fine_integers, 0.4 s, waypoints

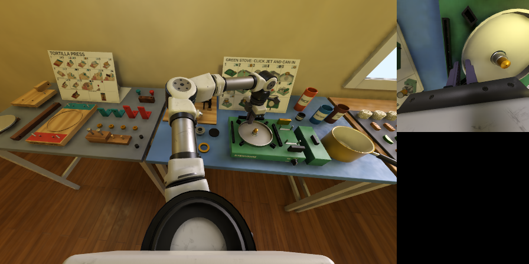R 748 -270 67, 0 0 -100, -99 -17 0, 13. Base. Head 0 50. Camera 247 0 567, 64 0 -77, 0 -100 0
74789,-27040,6726,23998,-20219,8,1339,0,0,0,13,8720

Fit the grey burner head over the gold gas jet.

74781,-27042,7638,24011,-20221,-22,1603,0,0,0,8,8718
